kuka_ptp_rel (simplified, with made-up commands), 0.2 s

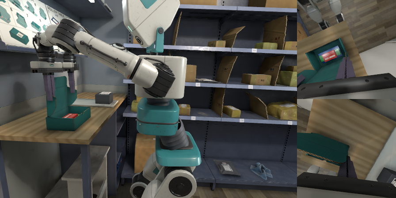R joints 117 20 -112 66 -62 92 27, 548 -151 163, -3 -2 -100, 25 -97 1, 2. L joints 116 6 -112 56 122 -92 32, 546 57 162, -4 2 -100, 23 97 2, 2. Torso joints 311. Base. Camera 60 782 339, 3 -98 -21, -100 -4 4

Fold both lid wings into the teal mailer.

R: PTP_REL {A1 2.97, A2 2.28, A3 -2.37, A4 7.28, A5 -0.19, A6 -6.41, A7 17.22}
R: GRIP(3.0)
L: PTP_REL {A1 3.27, A2 2.16, A3 -2.39, A4 8.30, A5 0.16, A6 6.96, A7 17.70}
L: GRIP(3.0)
SET_torso({t1 -1.4})
